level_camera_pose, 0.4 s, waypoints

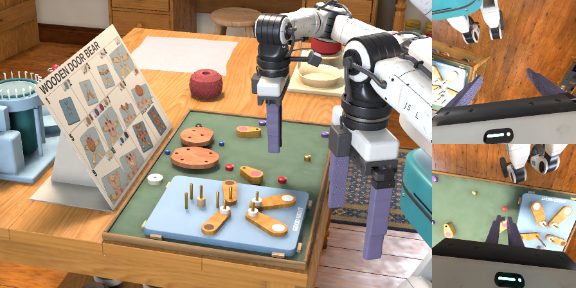R 134 702 1382, 6 100 -1, -24 1 -97, 19. L 208 581 887, 0 100 0, 21 0 -98, 128. Camera 1601, 0 45 89, 100 -1 0
R534675595506600499476501403019 L552645472500600500521500402128

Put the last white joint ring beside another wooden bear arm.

R512676569505600499476500403000
